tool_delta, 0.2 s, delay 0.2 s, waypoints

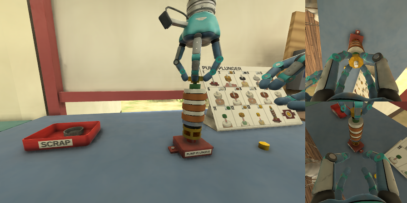R 237 16 195, -66 65 37, 75 53 40, 44, tips 0 -28 123, 28 0 123, 0 28 123, -29 0 123. L 105 -18 267, -1 100 1, -92 -1 40, 32, tips 0 22 124, 22 0 124, 0 -23 124, -23 0 124. Base. Head 8 10. Camera 178, 0 17 99, 100 0 0

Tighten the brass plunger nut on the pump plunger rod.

R501501501501500500501t500500500i500500500m500501500r500500500 L500500500500500526481t500483492i474500486m500525487r524500488 B500500500 E499500
